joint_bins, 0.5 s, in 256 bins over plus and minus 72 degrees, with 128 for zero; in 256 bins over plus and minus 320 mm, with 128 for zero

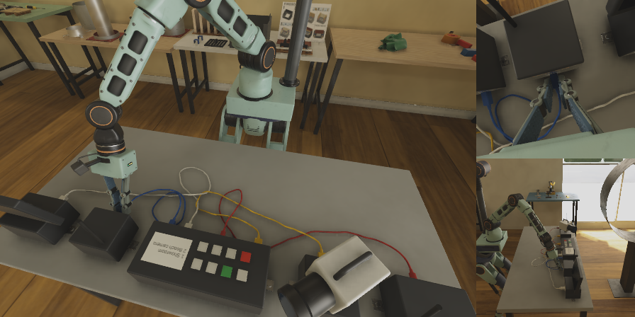R joints 26 45 -9 92 37 30 -61, 593 -290 850, 37 0 -93, -1 -100 0, 14. Torso joints 330. Base. Camera 841 111 1398, -68 -15 -72, -22 98 0

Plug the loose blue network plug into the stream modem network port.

128 128 128 128 128 128 128 48 128 128 128 128
